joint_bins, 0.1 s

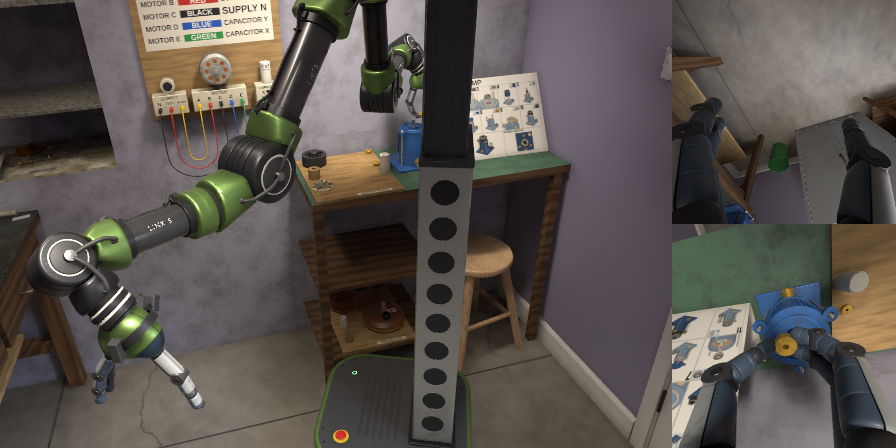R joints 96 4 102 -35 -87 -120, -28 -645 202, 1 0 -100, 94 34 1, 16, tips 0 -17 145, 12 16 146, -12 17 147. L joints 60 33 62 -37 -112 -69, 298 723 209, 0 0 -100, -100 0 0, 126, tips 0 75 145, 12 -74 147, -12 -74 147. Torso joints 817. Base. Camera -110 1235 806, 19 -85 -49, -98 -19 -5

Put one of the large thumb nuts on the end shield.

131 130 124 129 131 126 3 128 128 128 128 128 128 128 128 128 128 128 128 128 128 128 255 128 128 128 128 128 128 128 128 128 128 128 128 128
